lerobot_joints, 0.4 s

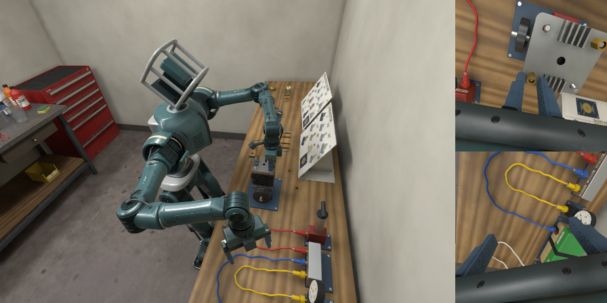R joints 124 75 -112 88 -84 95 -113, 453 -483 309, 12 -1 -99, 82 57 9, 110. L joints 101 9 -97 85 101 -86 78, 452 -25 232, 0 0 -100, -6 100 0, 20. Torso joints 430. Base. Camera 548 -825 992, -27 73 -63, 96 28 -9
{"right_j1.pos": 123.8, "right_j2.pos": 74.9, "right_j3.pos": -111.7, "right_j4.pos": 87.8, "right_j5.pos": -83.9, "right_j6.pos": 94.7, "right_j7.pos": -113.0, "right_grip.pos": 100, "left_j1.pos": 100.6, "left_j2.pos": 9.1, "left_j3.pos": -97.0, "left_j4.pos": 84.9, "left_j5.pos": 101.0, "left_j6.pos": -85.8, "left_j7.pos": 78.2, "left_grip.pos": 18, "t1.pos": 429.7, "forward.pos": 0.0, "left.pos": 0.0, "turn_left.pos": 0.0}

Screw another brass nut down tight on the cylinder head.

{"right_j1.pos": 123.8, "right_j2.pos": 74.9, "right_j3.pos": -111.7, "right_j4.pos": 87.7, "right_j5.pos": -83.9, "right_j6.pos": 94.6, "right_j7.pos": -113.0, "right_grip.pos": 100, "left_j1.pos": 100.5, "left_j2.pos": 9.1, "left_j3.pos": -97.0, "left_j4.pos": 84.9, "left_j5.pos": 101.0, "left_j6.pos": -85.8, "left_j7.pos": 78.2, "left_grip.pos": 2, "t1.pos": 429.7, "forward.pos": -0.2, "left.pos": 0.2, "turn_left.pos": 0.0}
